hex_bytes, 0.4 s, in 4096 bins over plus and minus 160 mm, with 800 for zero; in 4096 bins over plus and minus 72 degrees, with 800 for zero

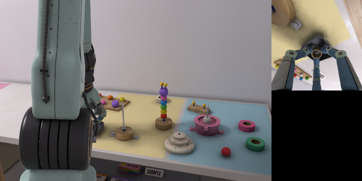R -176 446 821, -1 97 23, -100 0 -5, 26, tips 0 -22 146, 18 10 146, -18 10 147. Base. Camera 475, -1 37 93, 100 4 0

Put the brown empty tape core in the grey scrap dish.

800800800800800800C688007B480F8558288157B3828815800800800
